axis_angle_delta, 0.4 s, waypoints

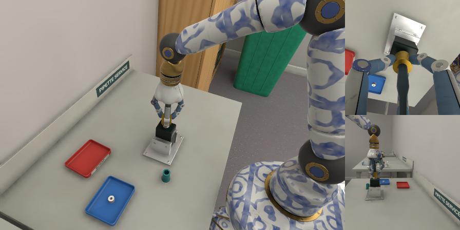R 492 -69 918, 0 0 -100, -98 18 0, 27, tips 0 -22 146, 19 11 147, -18 11 146. Base. Camera 319 432 1433, 21 -69 -69, -93 -37 9

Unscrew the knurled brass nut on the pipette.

position: 0.0 0.0 -0.2; rotation: 0.14 0.23 -0.96 0.9; gripper: 2.9; thumb: 0.0 -0.2 0.0; index: 0.1 0.0 0.0; middle: -0.1 0.0 0.0
base: 0.0 0.0 0.0
